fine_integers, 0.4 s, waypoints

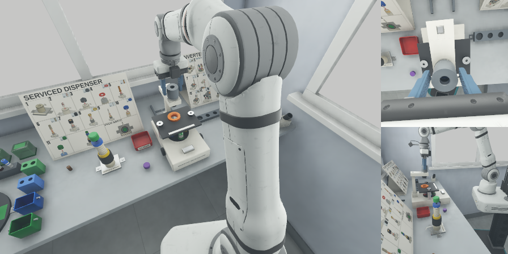R 587 147 1137, 5 2 -100, 34 -94 0, 55. Base. Camera 4 141 1525, 69 -8 -72, -11 -99 0
58671,14651,113655,-30780,-5457,-874,5520,0,0,0

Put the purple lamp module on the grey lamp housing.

56932,15170,117312,-30918,-5064,-709,5517,-10,0,0
